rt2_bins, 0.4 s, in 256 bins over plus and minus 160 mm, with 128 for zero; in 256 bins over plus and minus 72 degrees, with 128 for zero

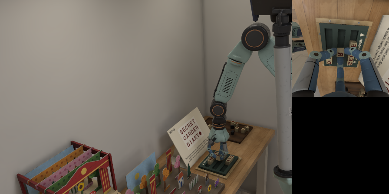R 260 261 60, -2 2 -100, 100 6 -2, 17, tips 0 -18 147, 16 10 147, -12 7 146. Base. Camera -822 1017 943, 86 -33 -39, -40 -91 -10

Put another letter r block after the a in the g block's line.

0 128 128 122 129 127 126 250 128 128 128 128 128 128 128 128 128 128 128 128
